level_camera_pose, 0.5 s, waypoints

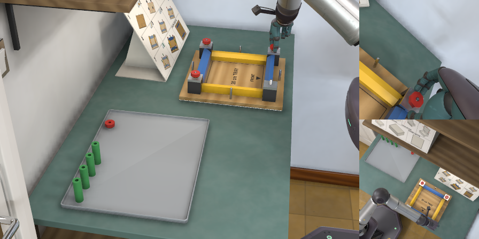R 349 862 1722, -1 100 -1, 7 1 100, 38, tips 15 20 124, 23 73 125, 7 73 125, -10 41 65, -22 40 58. Base. Camera 1755, 0 57 82, 100 0 0
R587715680499600499507501600038t500500500i500500500m500500500r500500500l500500500 B500500500

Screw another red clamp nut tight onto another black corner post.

R587714681500600500437500578038r500500501l501500502
